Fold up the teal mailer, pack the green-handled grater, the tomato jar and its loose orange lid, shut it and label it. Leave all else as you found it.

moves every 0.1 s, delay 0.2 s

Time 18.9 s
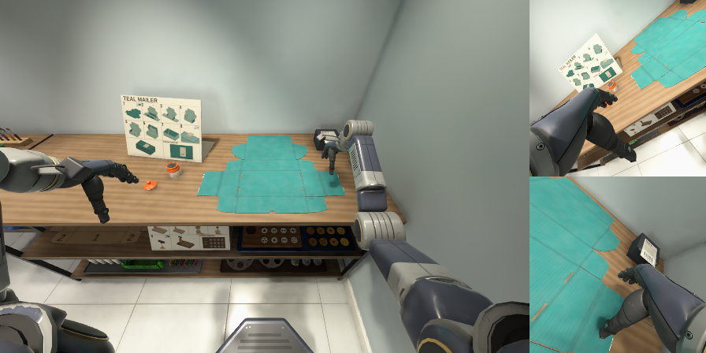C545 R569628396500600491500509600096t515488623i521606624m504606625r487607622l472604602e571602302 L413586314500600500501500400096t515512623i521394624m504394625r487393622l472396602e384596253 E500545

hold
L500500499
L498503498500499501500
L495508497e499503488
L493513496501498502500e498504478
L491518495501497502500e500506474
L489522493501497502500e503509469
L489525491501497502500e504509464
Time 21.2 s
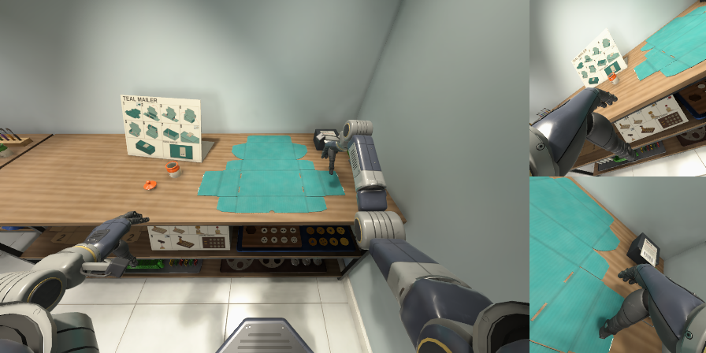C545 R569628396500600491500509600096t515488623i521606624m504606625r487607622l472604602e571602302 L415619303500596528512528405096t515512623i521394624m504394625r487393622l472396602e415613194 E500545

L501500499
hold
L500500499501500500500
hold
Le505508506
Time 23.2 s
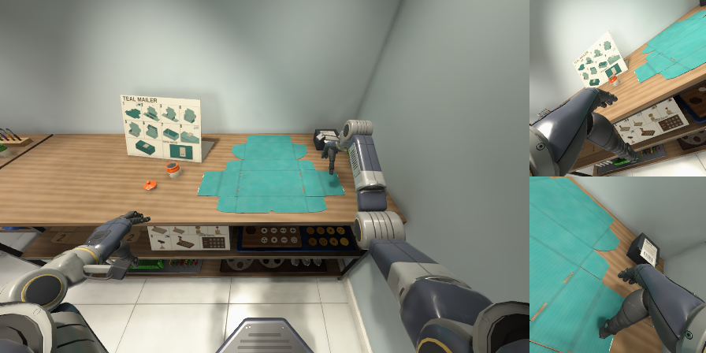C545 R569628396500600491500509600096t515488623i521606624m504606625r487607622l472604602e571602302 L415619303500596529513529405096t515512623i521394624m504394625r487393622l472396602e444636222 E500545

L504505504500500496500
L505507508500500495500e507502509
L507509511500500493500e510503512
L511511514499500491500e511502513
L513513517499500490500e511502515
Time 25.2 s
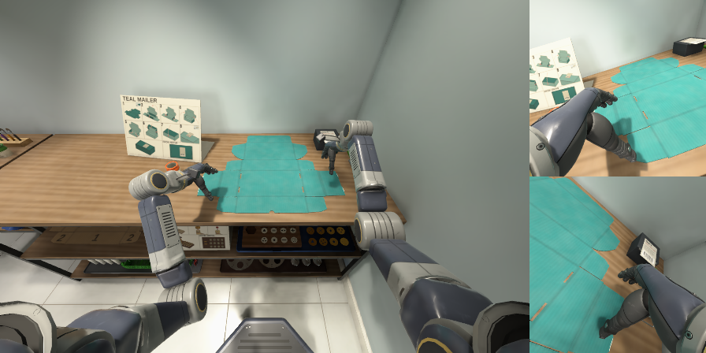C545 R569628396500600491500509600096t515488623i521606624m504606625r487607622l472604602e571602301 L452622362539590519504519402096t515512623i521394624m504394625r487393622l472396602e452632269 E500545

L498487525500500512500e483485524
L493489522500499512500e483485520
L490491518500498512500e483486517
L489492515500498511500e484487514
L488493513500498510500e485488512
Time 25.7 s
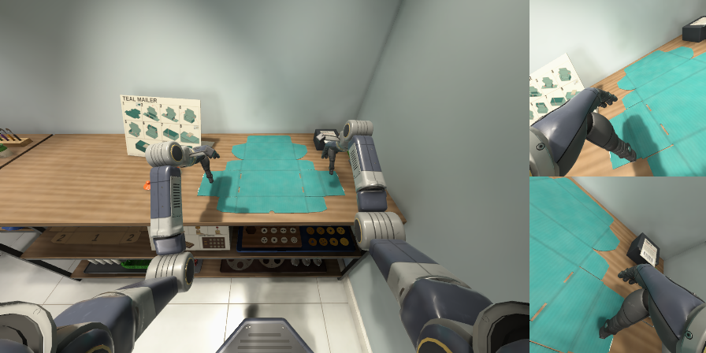C545 R569628396500600491500509600096t515488623i521606624m504606625r487607622l472604602e571602301 L450616378516597518500518402096t515512623i521394624m504394625r487393622l472396602e441622284 E500545

L489495510500498509500e487489509
L491496507500498507500e490492507
L492497505500498505500e494494505
L495498502e497496503
Le498498501
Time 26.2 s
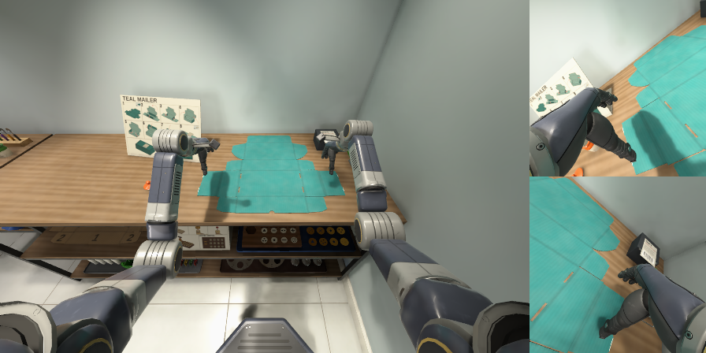C545 R569628396500600491500509600096t515488623i521606624m504606625r487607622l472604602e571602301 L444614383501599517500517401096t515512623i521394624m504394625r487393622l472396602e435617289 E500545

hold
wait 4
L500499498
hold
hold
hold
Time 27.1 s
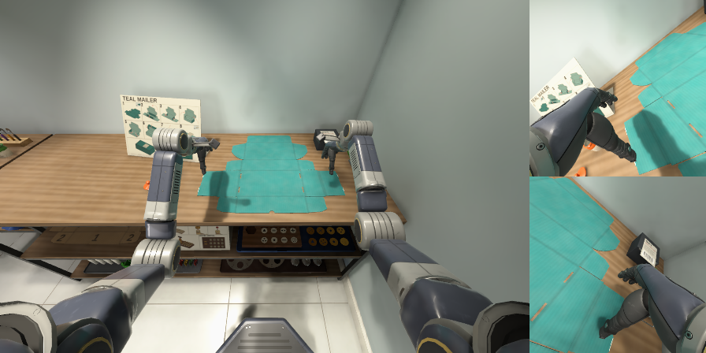C545 R569628396500600491500509600096t515488623i521606624m504606625r487607622l472604602e571602301 L443613383500599517501517401096t515512623i521394624m504394625r487393622l472396602e434616289 E500545

R498515503496500500500 L500517510493500501500
R496530506492500500500 L499535521486500501500
R496532505494500500500 L498542526483500500500
R498525501498500500500 L498541525483500500500
R500518498499500500500 L499538519486500500500
R500513497 L500534513490500500500
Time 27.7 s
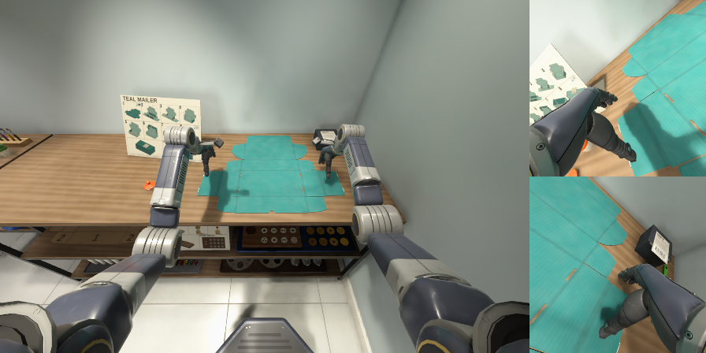C545 R568638397500599483499517599096t515488623i521606624m504606625r487607622l472604602e569599304 L443626390500600499501499400096t515512623i521394624m504394625r487393622l472396602e435610295 E500545

R499506497 L499528506495500501500
L500521500
L500511498
hold
hold
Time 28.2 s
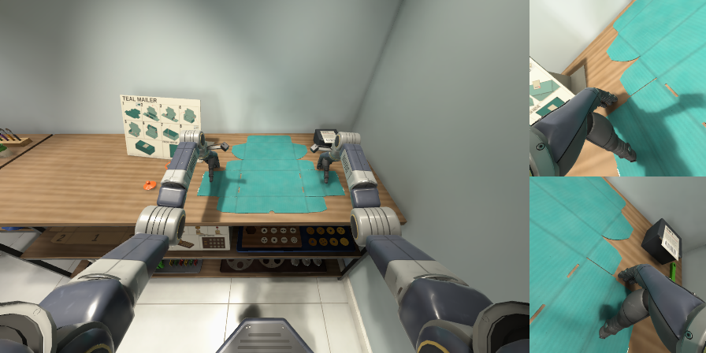C545 R568644397500598483499517598096t515488623i521606624m504606625r487607622l472604602e568600303 L442643396499598482501482402096t515512623i521394624m504394625r487393622l472396602e438601302 E500545

R500502499 L500502498
R500505499 L500505498
R500505498
hold
hold
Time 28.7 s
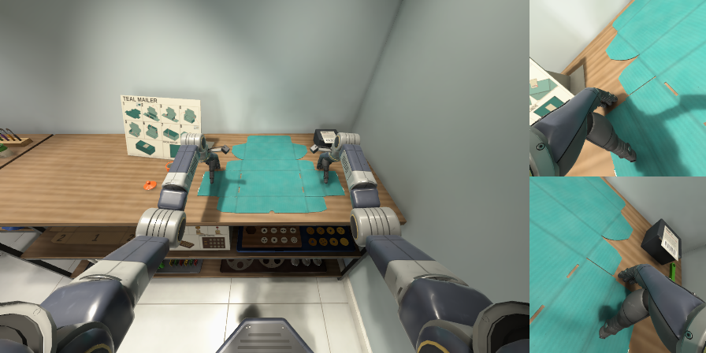C545 R568645398500599484499516599096t515488623i521606624m504605625r487607622l472604602e568600304 L442645397499599484501484401096t515512623i521394624m504394625r487393622l472396602e438602302 E500545

R500503495 L499502496
R499502491m500502501 L499501491
R496502483 L497501483
R493502476499499500500 L494501475m500502501
R491502472m501496501 L493501470499499499500
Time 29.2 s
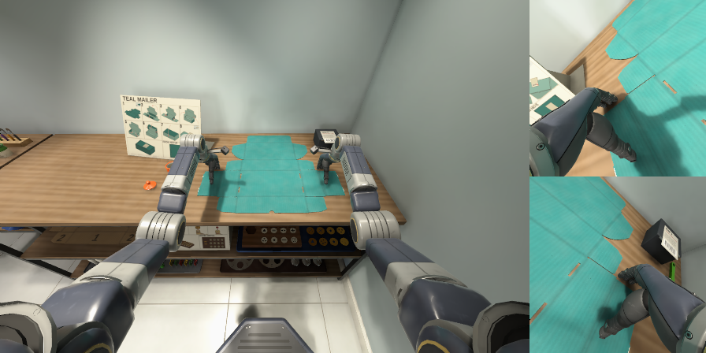C545 R568645396500599484500516599096t515488623i521606624m504610625r487607622l472604602e568602302 L442645394499599484501484401096t515512623i521394624m504392625r487393622l472396602e438603301 E500545

R490502472m501495501 L493501470m500503501
R490502473m501495501 L493501472498499500500
R491502474498499500500m501495501 L493501472m500503501
R491502474m500495501 L493501472m500504501
R491502473m500494501 L493501471
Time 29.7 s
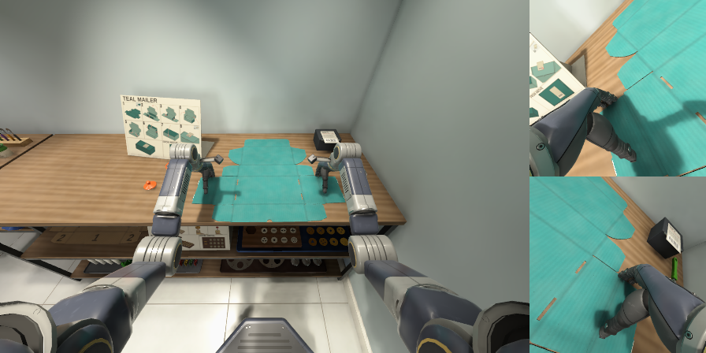C545 R563645381501599485498515599096t515488623i521606624m504609625r487607622l472604602e568616290 L438645379500599484502484401096t515512623i521394624m504392625r487393622l472396602e435617288 E500545

R490502473 L493501471
R491502475498499500500m501495501 L494501474499499500500
R494502484 L497502483m500503500
R497502493 Lm500503500
R499502497
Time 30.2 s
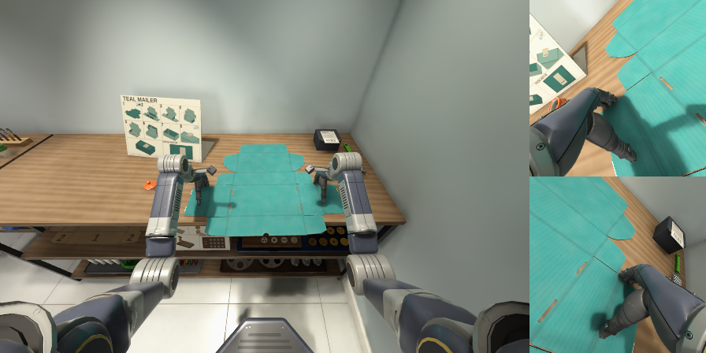C545 R559645370501599485498515599096t515488623i521606624m504606625r487607622l472604602e567623283 L435645366500599485503485401096t515512623i521394624m504394625r487393622l472396602e435624279 E500545

L500501499
B499500500
B490500500
Lm500502501 B476500500
B465499500
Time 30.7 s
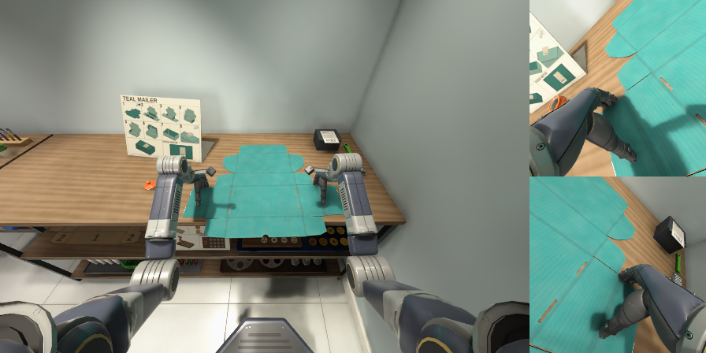C545 R559645370501599484498516599096t515488623i521606624m504606625r487607622l472604602e567623282 L435645366500599484503484401096t515512623i521394624m504394625r487393622l472396602e434624279 E500545

Rm501494501 B464499500
B474499500
Lm500501500 B489500500
Rm501500500 Lm500499500
Rm500502500 Lm500498499
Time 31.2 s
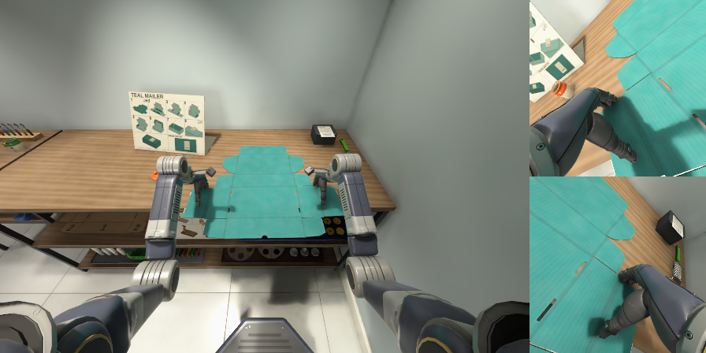C544 R558644371501599484498516599096t515488623i521606624m505603626r487607622l472604602e566624286 L435644367500599484503484401096t515512623i521394624m504396626r487393622l472396602e434625283 E500545

Rm500507500 Lm500496499
Rm499510500 Lm500492499
R500501497m499511499 Lm500492500
Rm499509499 Lm500494500
Rm499507499
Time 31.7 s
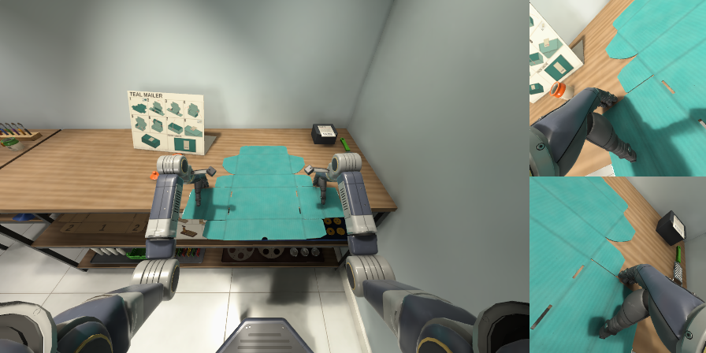C544 R558645370501599484498516599096t515488623i521606624m505603626r487607622l472604602e567623283 L435645366500599484503484401096t515512623i521394624m504395625r487393622l472396602e435624280 E500545

Rm499506499 Lm500496500
hold
R504498504500500500500t500505501i500495501m500495500r500494500l500496502 L501493498500500500500t500495501i500505501m500504500r500506500l500504502
R517492517499499500500t500512501i500488501m500487500r500488500l500491505 L503474494t500488501i500512501m500512500r500512500l500509505
R525487526498496500500t500512501i500487501m500486501r500488500l500492504 L508461491501503499500t500488501i500513501r500512500
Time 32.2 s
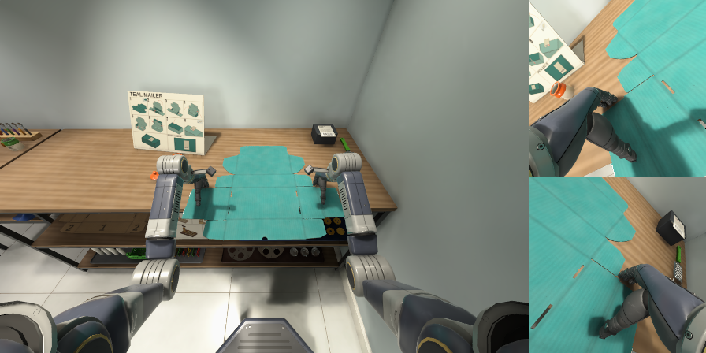C545 R558645370501599484497516599096t515488623i521606624m504608625r487607622l472604602e567623283 L435645366500599484503484401096t515512623i521394624m504392625r487393622l472396602e434624280 E500545

R516486525495491499500t500506500i500493500m500488500r500490500l500494503 L521472490504509498500t500487500i500512500m500512500r500512500
R503489521492487499500t500505500i500495500m500494500r500495500l501498501 L532489490506514497500t500489500i500511500m500512500r500512500l501508503
R496490520492485499500t500502500i500499500m501500500r500497500l501497501 L536498491506515496500t500494500i500505500m500510500r500505500l501509502
R495494520492486499500t500510500i500495500m500499500 L536500491507515495500t500495500i500504500m500505500r500505500l501506502
R495506520494489499500t500503500i500499500l500498501 L534501491507515496500t500497500i500501500m500499500l500503500
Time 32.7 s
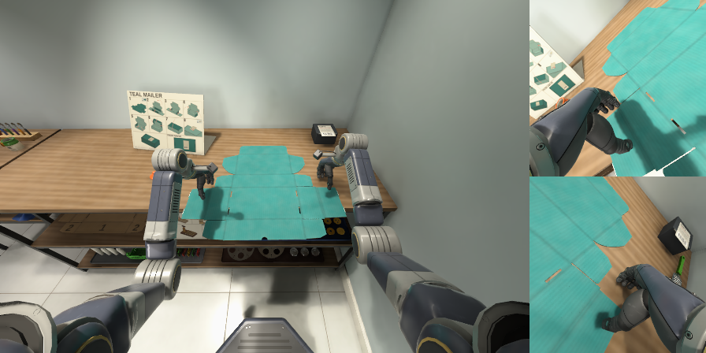C545 R565639383506596473480527594075t515501624i521591625m504592625r488591622l472595607e570606299 L448633362502600492485492401065t515493624i521414625m504413625r488413622l473410609e436625279 E500545

R496515518496493499500t500508500i500496500m500496500 L533501491506515496500t500492500i500504500m500500499l500501500
R498512509498497499500t500497500i500501500m500498500 L533500491506515496500t500498500i500501500m500502500
L534500491507515496500t500501500
R500501498501500500500 L535500489507516495500
L535500489507516495500
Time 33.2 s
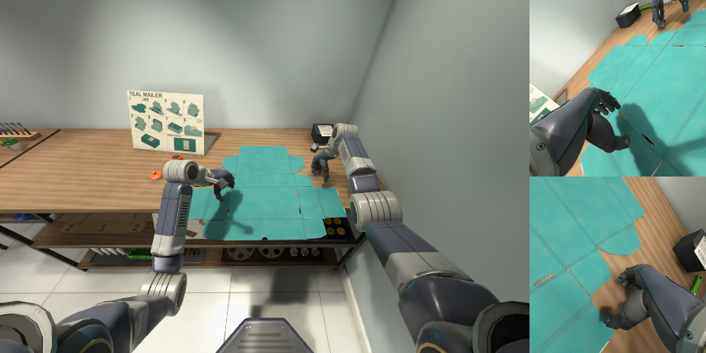C545 R563642390511594467469535589069t515505624i521589625m504590625r488591622l472593608e566591308 L467633358508600503457506410058t515488624i521416625m504415625r488415622l473413609e440629272 E500545

L534501490507516496500
L533501490507516496500
L533501489507515495500
L533501488507515495500
L533501488507516496500
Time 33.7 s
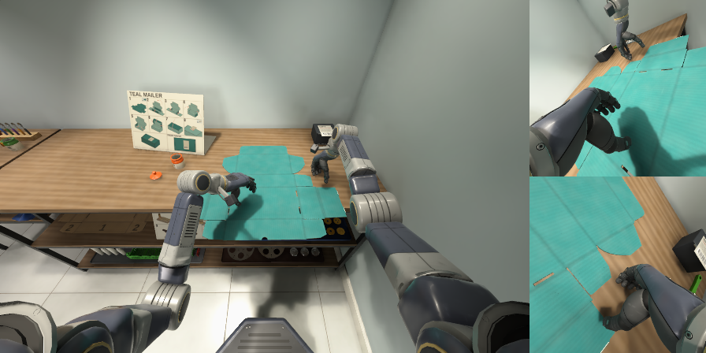C545 R563643391511594468469534589071t515504624i521590625m504590625r488591622l472593608e566592308 L485634353517598512435520427060t515490624i521416625m504416625r488415622l473413609e442632268 E500545

L531503489507515496500
L524513490506512496500
L517523491504509497500
L509526494
R498499498 L502522497
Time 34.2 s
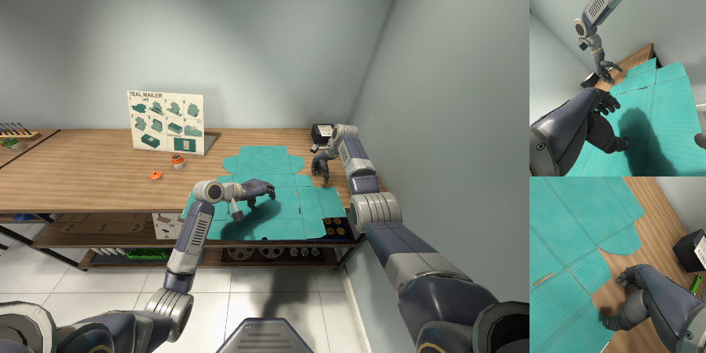C545 R563643391511594468469534589071t515504624i521590625m504590625r488591622l472593608e566592308 L501638348528594517421533449060t515490624i521416625m504416625r488415622l473413609e444633264 E500545

R490499498 L499513498500500500500
R481500498
R476500499
R478500498 L499501501500500501500t501502500
R486499498 L501502507497501505500
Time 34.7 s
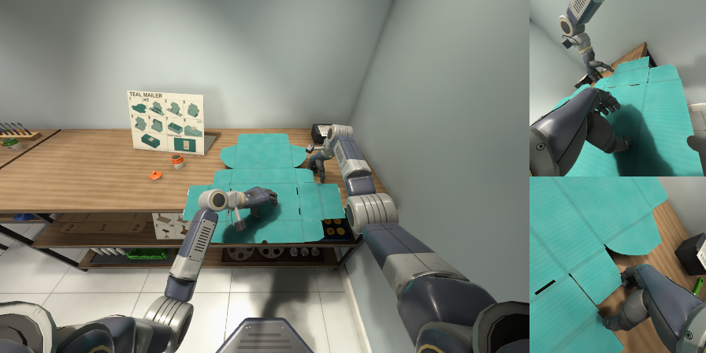C545 R558643391511594468469534589071t515504624i521590625m504590625r488591622l472593608e565593308 L503645347529594517419534451059t514489624i521416625m504416625r488415622l473413609e445635260 E500545

L502502515494502510500
L502502520493502512500t498501500
L501502521493502513500t496500500
L498503523495502511500t493499501
L494505526496502509500t491498500
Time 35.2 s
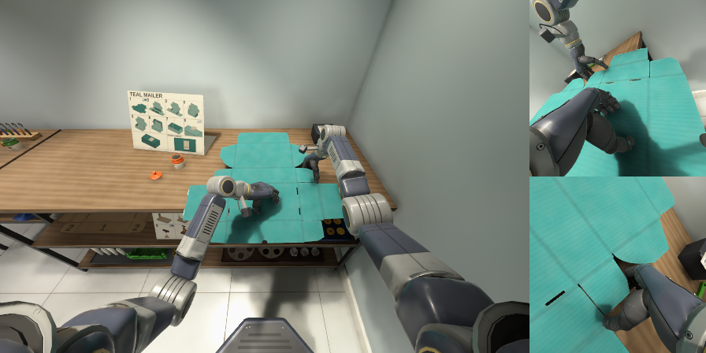C545 R553643391511594468469534589072t515503624i521590625m504590625r488591622l472593608e562593308 L503646354513599507414514452062t521493624i521416625m504416625r488415622l473413609e445628276 E500545

L492507528496503508500t490496500
L491508528497504506500t492498500
L493508520499503503500t496493500i500503500m500501500
Rt500505500i500499500m500496500r500496500l500496501 L496510511500501501500t498489500i500505500m500502500
Rm500495500r500495500 L497512507
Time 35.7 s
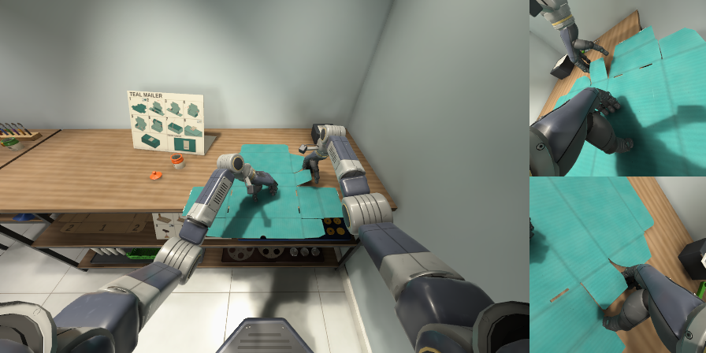C545 R553643390511594468470534589073t515503624i521592625m504590625r488591622l472593608e562593308 L501646366501600500410500456062t516494624i521416625m504417625r488415622l473413609e446619289 E500545

Rt500505500m500495500r500495500l500495501 L497515507t498490500i499503500
Rt500506500i500494501m500499500r500496500 Lt498492500i499501500m500499500
Rt501516499i500488501m500498500r500498500 L496515502t497494500i499498500
Rt501525497i500483500m500496499 Lt496495500m500498500
Rt501518498i500487500m500497499 Lt496497500i499497500
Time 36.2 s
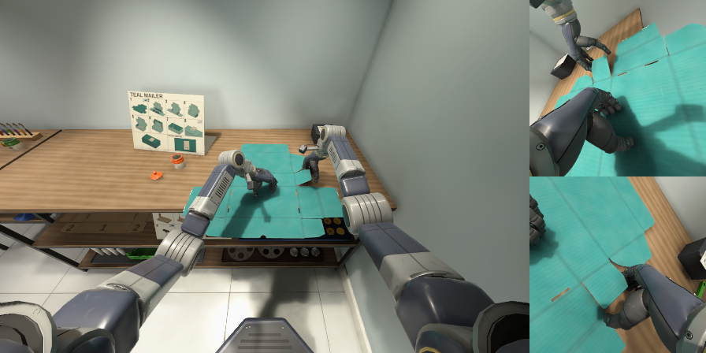C544 R553643391511594468470534589060t515513624i520591625m504585625r488585622l473587609e562593309 L501647371500600500410500456057t519491624i522420625m505418625r488415622l473413609e448615294 E500545

R499500499t499488501i501497500m500501500 Lt496498500
Lt496499500
Rm500502501
R499494496502500501500 Li500498501m499498501
R498481490505501502500i501497500
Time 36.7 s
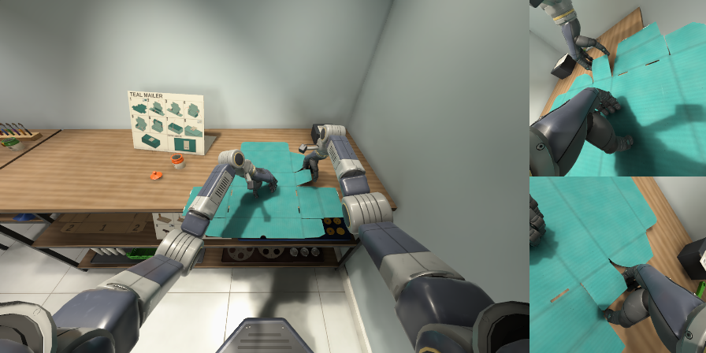C544 R553642391511594468470534589057t515513625i520586625m504584625r488585622l473587609e562593309 L501647371500600500410500456057t519490624i521419625m505418625r488415622l473413609e447615294 E500545

R495473486508501502500
R486473486508500503500i501496501 Lt496499500i499497500
R475479491507500503500
R467491500507500502500
R463504506507500502500
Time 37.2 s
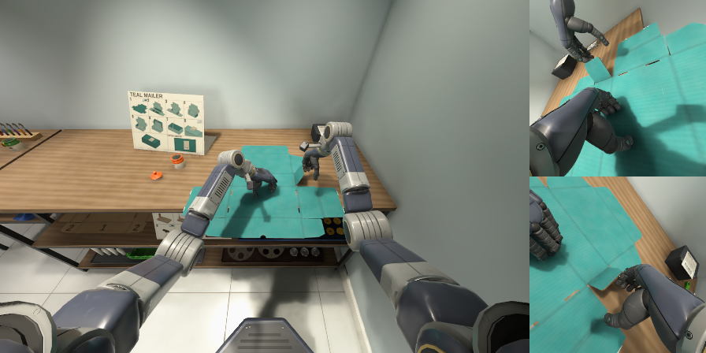C544 R549631386506598479470522593060t515509625i521583626m504584625r488585622l473587609e564603303 L500647371501600501410501456057t518490624i521419625m504417625r488415622l473413609e447615294 E500545

R465516509506500502500
R469524508505499502500i501502499 Lt497500501
R475531506503499501500 L497515499
R482529504502500500500i500503499
R491517501i500503500
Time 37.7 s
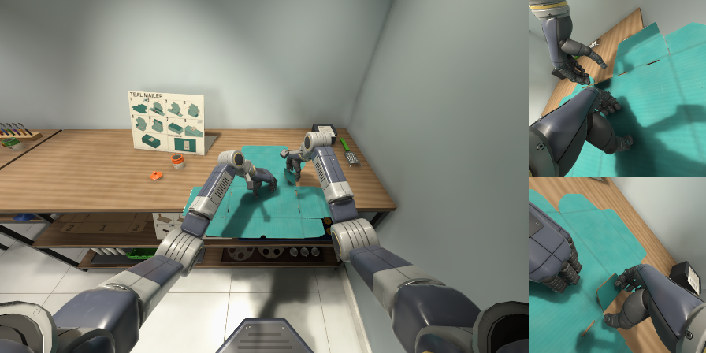C544 R531638389503599490469510594059t515509625i522581626m504584625r488585622l473587609e557609300 L501647371501600501410501456057t518490624i521419625m504417625r488415622l473413609e448615294 E500545

R499499500502500501500i500503500
R505482498503500502500i500503500
R511472497505500502500
R521472498506500502500
R530479498505500502500i499499500
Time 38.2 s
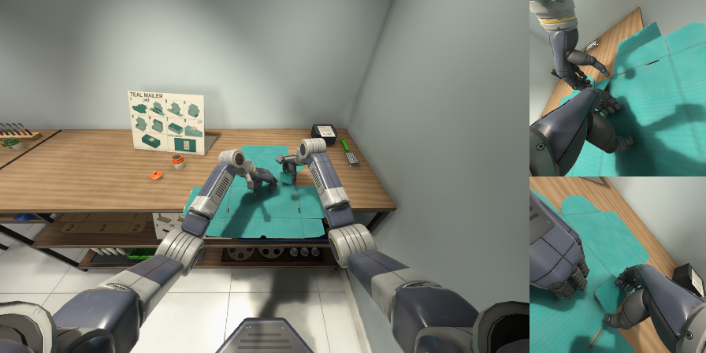C544 R529638389501600495469505595061t515509625i522585625m504584625r488585622l473587609e556612298 L501647371500600500410500456057t519490624i521419625m504417625r488415622l473413609e448615294 E500545

R537488499505500501500
R535493491506498502500
R524493472508493503500e516523472
R513492456510489504500
R509492450510488505500
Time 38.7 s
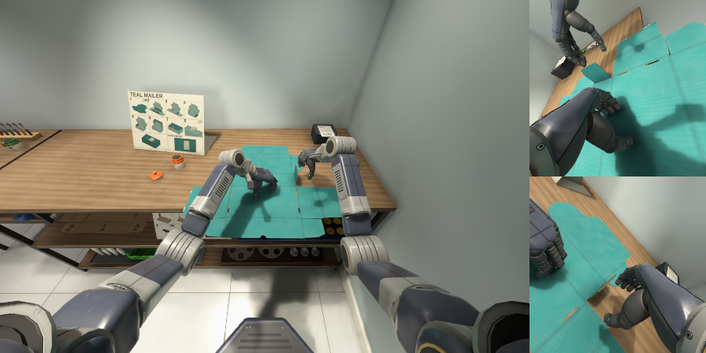C544 R545629386497600507467492594061t515509625i521585625m504584625r488585622l473587609e563616293 L501647371500600500410500456057t519490624i521419625m504417625r488415622l473413609e448615294 E500545

R507495450509488505500
R500500451509488505500
R492505451508489506500
R488509451507490507500
R487510451507490507500
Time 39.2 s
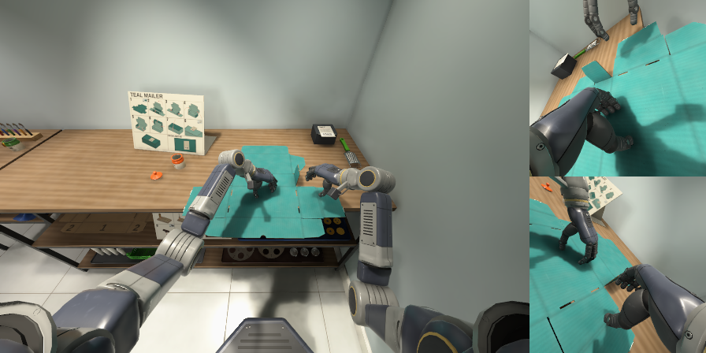C544 R547627357483595526448469580061t515509625i521585625m504584625r488585622l473587609e564633265 L501647371500600500410500456057t519490624i521419625m504417625r488415622l473413609e447615294 E500545

R486510452507490506500
R486511452507490506500
R486511452507489507500
R486514456507489507500
R484521466507488508500
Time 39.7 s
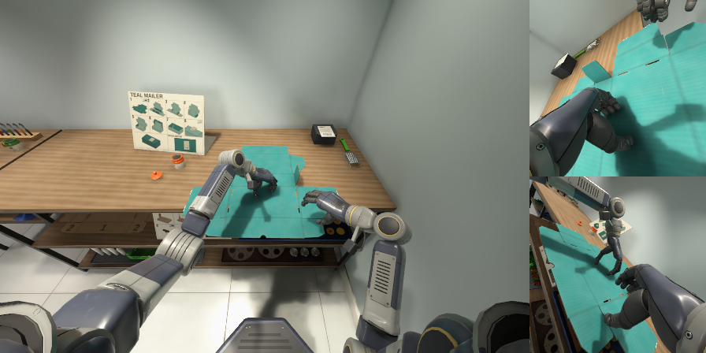C544 R541631332468588534440453565061t515509625i521585625m504584625r488585622l473587609e555638242 L501647371500600500410500456057t519490624i521418625m504417625r488415622l473413609e448615294 E500545

R481529478507487509500
R479535489506487509500
R478532503505489508500
R480518525503493505500
R485500535
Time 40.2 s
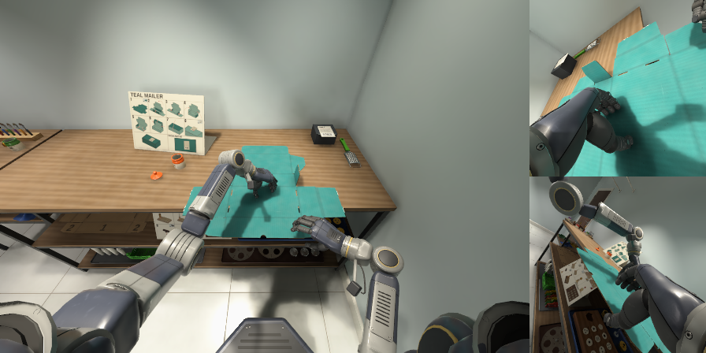C544 R529646320445575536437434541060t515509625i521585625m504584625r488585622l473587609e546636225 L501647371500600501410500456057t518490624i521418625m504417625r488415622l473413609e448615294 E500545

R491481525498500497500
R495470514496500494500t498503500
R496471513494500490500t496506500
R495477518492500486500t495508500
R495481522491500485500t495509500
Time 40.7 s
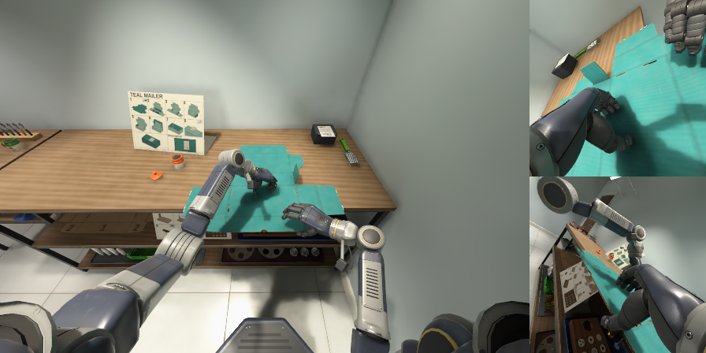C544 R525639330447579532433439542066t518503624i521585625m504584625r488585622l473587609e552638235 L500647372500600501410500456058t517489624i520417625m503417625r488415622l473413609e447615294 E500545

R495485524491500485500t494510500
R494490527491500485500t495510500
R495494528491500485500t495510500
R495498529491500485500t496509500
R496503530493501487500
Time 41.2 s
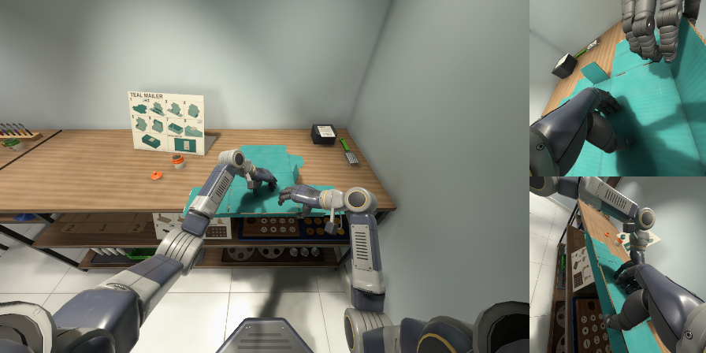C544 R523632342474595515419470550061t515509624i521585625m504584625r488585622l473587609e562635262 L500647372500600501410500456058t517489624i520417625m503417625r488415622l473413609e447615294 E500545

R498509534496501491500e507485533
R499512532498500495500
R500509519
R500500501
R500492482t495506499
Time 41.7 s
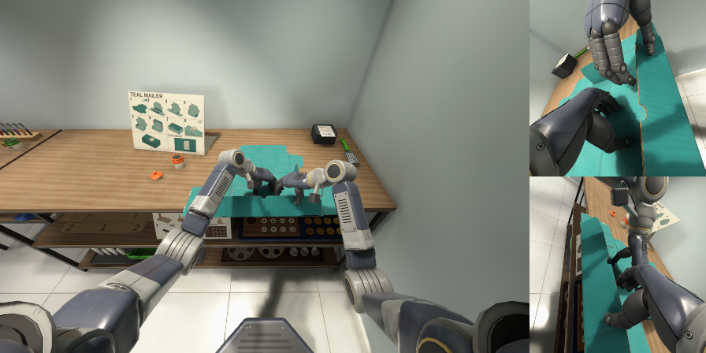C544 R523636356488599507416487552060t516510625i521585625m504584625r488585622l473587609e565627278 L500646372500600501410500456058t517489624i520417625m503417625r488415622l473413609e448615294 E500545

R501485476500502500500
R504480487500507500500
R507477501500511500500t498501500
R509475506500512500500t498500500
R507479505500510500500t499499500
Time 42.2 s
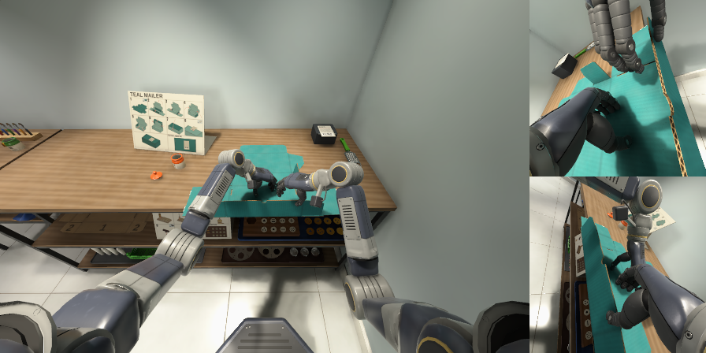C544 R524629349489599508419486557055t513514624i521585625m504584625r488585622l473587609e565629274 L500646372500600501410500456058t517489624i520417625m503416625r488415622l473413609e448615294 E500545

R503489502t501497500
Rt503496500
Rt503496500
hold
hold
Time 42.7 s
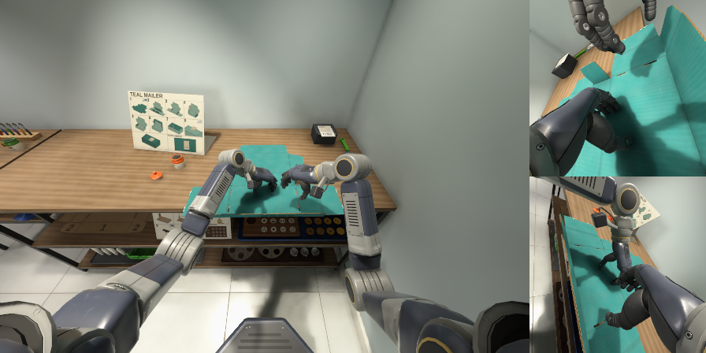C544 R526622351490599509426486566058t514511624i521585625m504584625r488585622l473587609e565627278 L500646371500600501410500456058t517489624i520417625m503417625r488415622l473413609e448615294 E500545

hold
R499502501
R499502502
hold
hold
R501500498500501500500
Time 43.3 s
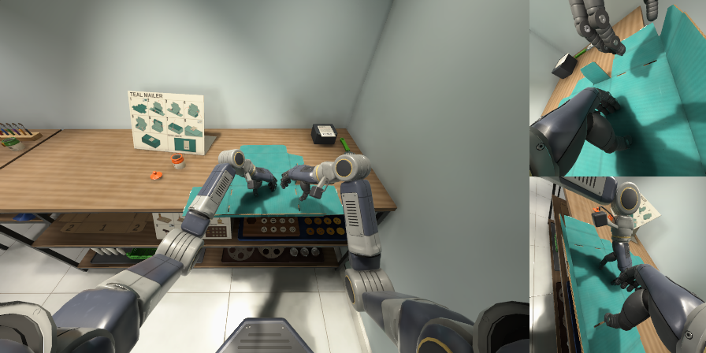C544 R526622351490599509426486566060t515510624i521585625m504584625r488585622l473587609e565627278 L500646371500600501410500456058t517489624i520417625m503417625r488415622l473413609e448615294 E500545

R512502489502507501500
R523504478503514502500
R528504473504517502500
R529504473504517502500
R528505474504517502500
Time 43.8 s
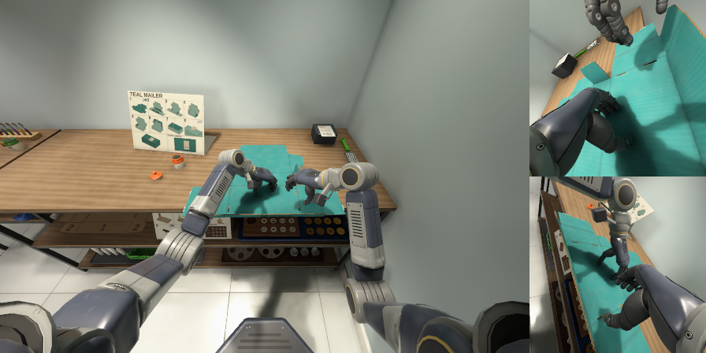C544 R531623346489599513434483573060t515510624i521585625m504584625r488585622l473587609e565631270 L500646371500600501410500456058t517489624i520417625m503417625r488415622l473413609e448615294 E500545

R527505475504517502500
R527505475503517502500
R527506475503517502500
R525508476504516502500
R521513478503514502500
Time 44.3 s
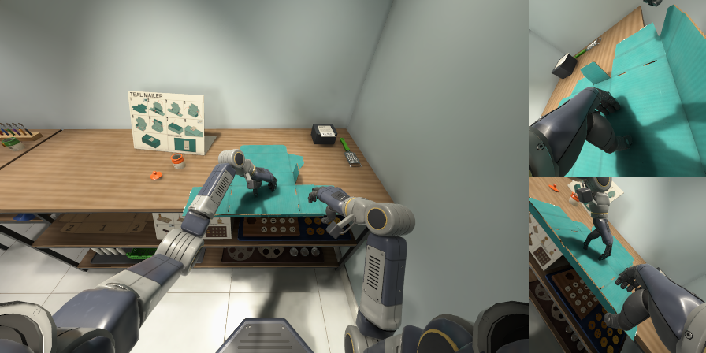C544 R547625332491597524462474589060t515510624i521585625m504584625r488585622l473587609e558638246 L500646372500600501410500456058t517489624i520417625m503417625r488415622l473413609e448615294 E500545

R509528487502509501500
R497539498500503500500
R494523516497500499500
R496499532494500498500
R491489539490500498500
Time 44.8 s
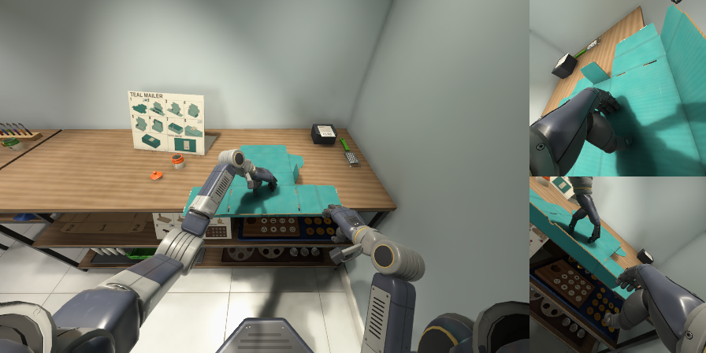C544 R555637324493595530482469593060t515510624i521585625m504584625r488585622l473587609e545635222 L500646372500600501410500456058t517489624i520417625m503416625r488415622l473413609e448615294 E500545

R484488538488500498500
R475488533489500498500
R469490527489500498500i501501500
R463494518489500498500
R462497510490500498500t500505500i501496500m500496500r500496500l500496500
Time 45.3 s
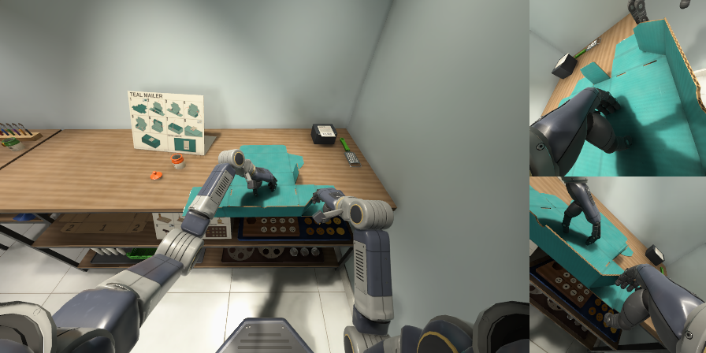C544 R546632342497599512481487597059t515510624i520583625m504584625r488585622l473587609e561636258 L500646371500600501410500456058t517489624i521417625m503417625r488415622l473413609e447615294 E500545

R471499501494499498500t500513500i500488500m500488500r500488500l500489500
R481499495i500488500m500488500r500488500l500489500
R487500494t500499500i500488500m500488500r500488500l500490500
R488501495500500501500t501503500i500499500m500500499r500496500l500496500
R490502497t502516497i500495499m500499499
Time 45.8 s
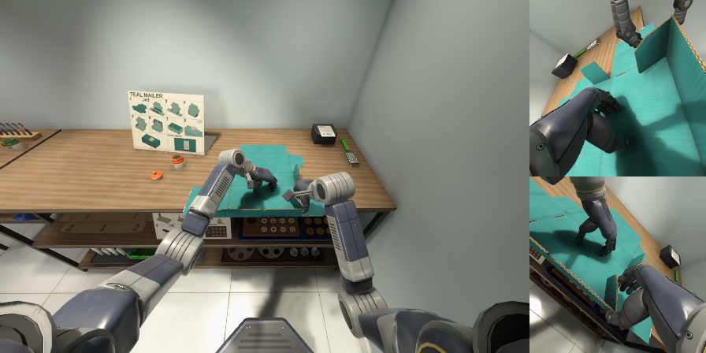C544 R532631344501600500481500598044t514516624i521575625m504575625r488575622l472577609e560633267 L501646371500600501410500456058t517489624i521417625m503417625r488415622l473413609e448615294 E500545

R492502498t503532492i500492498m500497498
R493502498t503532490i500487496m500494498
R494502498t502522493i500484496m500491498r500498500l500498500
R494502498t499502501i500489498m500494500r500492500l500492500
R494502498t498494503i500493499r500492500l500491500
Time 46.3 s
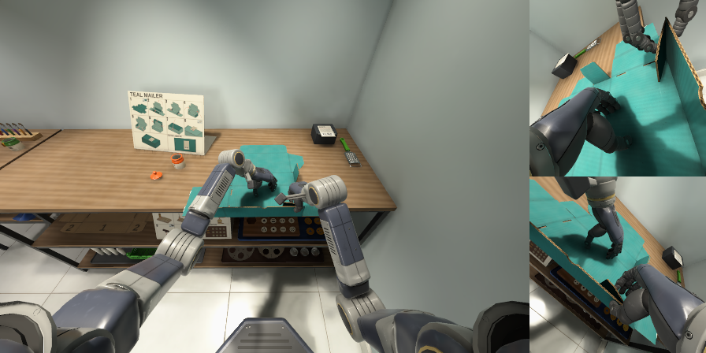C544 R527632342500600500481500598014t516538620i521565624m504569623r488571622l472573609e559633266 L500646371500600501410500456058t517489624i521417625m503417625r488415622l473413609e448615294 E500545

R494502499t499498502i500494499
R497501501t500502499i500498499r500498500l500498500
R503499502t501504499i500501500r500502500l500502500
R509496502t501503499i500503501m500501500r500504500l500505500
R514495504t500501499i500504501m500503500r500505500l500506500
